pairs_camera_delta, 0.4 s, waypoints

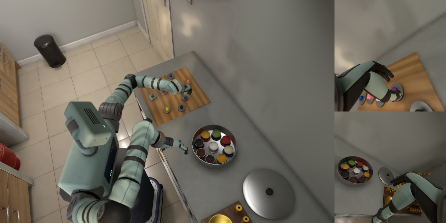R 27 162 937, 9 56 82, 99 2 -12, 81, tips 13 -10 103, 18 89 104, 3 90 105. L 129 -104 1446, 11 55 83, -61 69 -38, 35, tips 13 -16 104, 18 -63 105, 3 -63 105. Base. Camera 1232, -9 -56 -82

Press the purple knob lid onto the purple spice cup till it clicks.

R: position x=+0 y=+0 z=+0 rotation rx=+0.0 ry=+0.1 rz=+0.0 | L: position x=-15 y=-23 z=+37 rotation rx=-0.5 ry=-2.1 rz=-1.1 grip=+1 thumb thumb_x=+0 thumb_y=+0 thumb_z=+0 index index_x=+0 index_y=+0 index_z=+0 middle middle_x=+1 middle_y=+0 middle_z=+0 | base forward=+0 left=+0 turn_left=+0.0
